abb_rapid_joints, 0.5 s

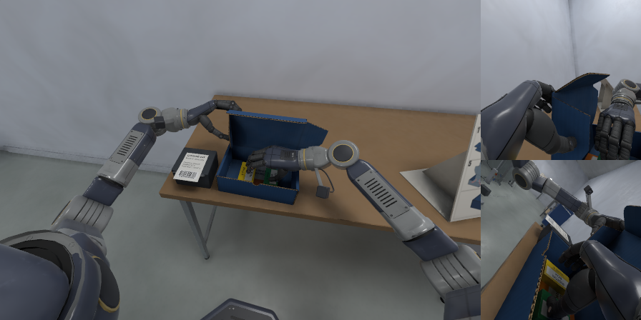R joints 32 60 -71 84 104 -56 -61, 496 45 858, 13 46 -88, -6 89 45, 63, tips 15 8 120, 21 87 125, 4 87 126, -13 87 121, -28 89 109. L joints 52 60 -59 71 134 -64 -44, 566 152 977, 1 -87 -50, -59 40 -71, 63, tips 15 -8 125, 21 -85 126, 4 -85 126, -13 -81 122, -27 -83 109. Torso joints 446. Base. Head 13 45. Camera 111 20 1309, 68 16 -71, 23 -97 0
T_ROB_R: MoveAbsJ [31.8,60.2,-70.9,84.0,104.1,-56.4,-60.9], vmax, fine, tool0;
T_ROB_R: g_MoveTo 63.4;
T_ROB_R: Set_thumb [14.5,8.4,120.3];
T_ROB_R: Set_index [20.7,87.0,125.3];
T_ROB_R: Set_middle [3.8,86.7,125.6];
T_ROB_R: Set_ring [-12.6,87.2,121.5];
T_ROB_R: Set_little [-27.6,88.9,109.1];
T_ROB_L: MoveAbsJ [51.7,59.6,-58.8,70.7,134.3,-64.4,-44.2], vmax, fine, tool0;
T_ROB_L: g_MoveTo 62.6;
T_ROB_L: Set_thumb [14.8,-7.7,124.7];
T_ROB_L: Set_index [20.8,-85.5,125.8];
T_ROB_L: Set_middle [4.0,-85.0,125.5];
T_ROB_L: Set_ring [-12.5,-81.0,121.9];
T_ROB_L: Set_little [-27.2,-82.6,108.9];
Set_torso [445.9];
Set_base [0.0,0.0,0.0];
Set_head [13.4,45.4];

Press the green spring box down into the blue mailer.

T_ROB_R: MoveAbsJ [31.7,59.0,-71.1,83.3,104.4,-56.3,-62.4], vmax, fine, tool0;
T_ROB_R: g_MoveTo 75.1;
T_ROB_R: Set_thumb [17.7,-3.2,120.9];
T_ROB_R: Set_index [20.7,86.9,125.3];
T_ROB_R: Set_middle [3.9,86.4,125.6];
T_ROB_R: Set_ring [-12.6,86.9,121.5];
T_ROB_R: Set_little [-27.9,88.6,108.8];
T_ROB_L: MoveAbsJ [51.7,60.2,-58.8,69.9,134.2,-65.0,-43.7], vmax, fine, tool0;
T_ROB_L: g_MoveTo 60.7;
T_ROB_L: Set_thumb [14.9,-7.4,123.6];
T_ROB_L: Set_index [20.6,-83.0,125.8];
T_ROB_L: Set_middle [4.0,-84.2,125.6];
T_ROB_L: Set_ring [-12.5,-79.9,122.0];
T_ROB_L: Set_little [-27.1,-82.1,109.0];
Set_head [13.3,45.4];
